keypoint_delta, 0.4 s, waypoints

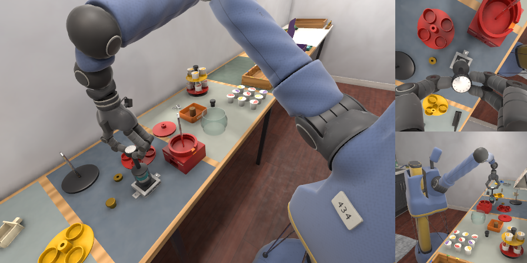R -243 395 401, 1 100 1, 96 -1 -27, 29, tips 0 -27 158, 15 24 160, -15 25 160. Base. Camera 579, -5 63 78, 100 8 0

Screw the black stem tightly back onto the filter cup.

R501501500528500516468502483t500515494i500485493m500487494 B500500500
